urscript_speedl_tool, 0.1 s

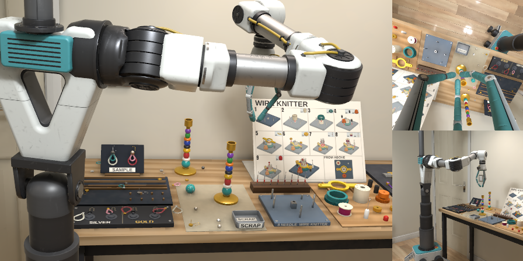R 201 414 1328, 0 100 0, -100 0 9, 12, tips 0 -12 199, 11 6 200, -11 6 200. Base. Camera 720, 2 33 94, 100 -7 0

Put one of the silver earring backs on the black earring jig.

speedl(in_tool([-0.141, 0.174, 0.121, 0.02, -0.03, -0.16]), a=5)
rq_move(239)
set_thumb([0.000, 0.000, 0.000])
set_index([0.000, 0.000, 0.000])
set_middle([0.000, 0.000, 0.000])
set_base([0.000, 0.000, 0.00])
